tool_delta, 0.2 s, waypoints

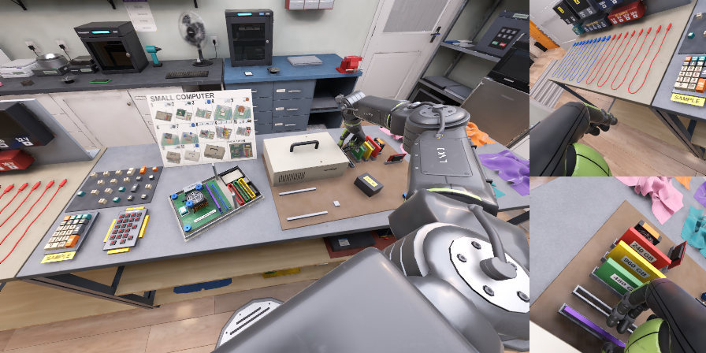R 349 500 620, -27 96 -5, 94 27 19, 17, tips 15 31 125, 24 62 125, 6 63 125, -10 40 66, -21 39 60. L -568 351 -11, 0 100 0, 89 0 -46, 96, tips 15 12 123, 21 -106 124, 4 -106 125, -13 -107 122, -28 -104 102. Base. Head -28 48. Camera 571, 0 74 67, 100 0 0

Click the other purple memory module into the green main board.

R501506519501499501499t500500500i500500500m500500500r500500499l500500500 B500500500
